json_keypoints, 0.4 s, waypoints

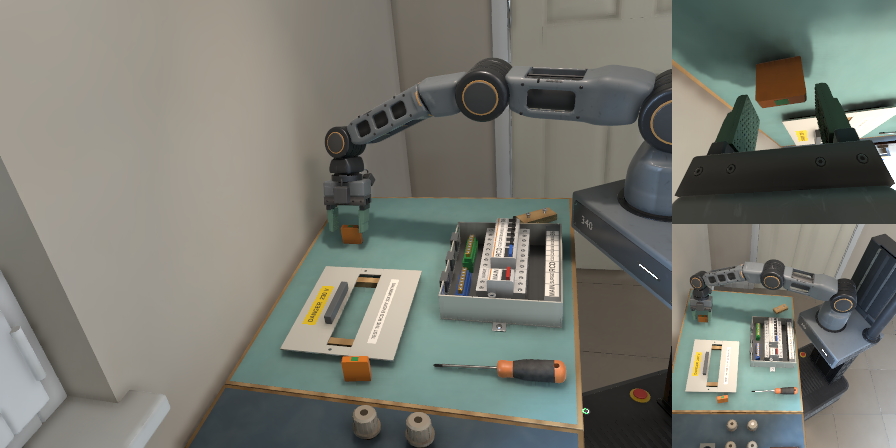R 576 -347 51, 18 30 -94, -86 51 0, 60. Base. Camera 739 797 703, -10 -87 -49, -97 20 -16
{"arm": {"points": [555.3, -383.1, 163.2, 610.8, -366.8, 50.7, 542.2, -326.5, 50.9]}, "base": [0.0, 0.0, 0.000]}

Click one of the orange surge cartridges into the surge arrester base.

{"arm": {"points": [555.2, -383.2, 163.0, 588.8, -354.1, 50.6, 564.0, -339.4, 50.6]}}
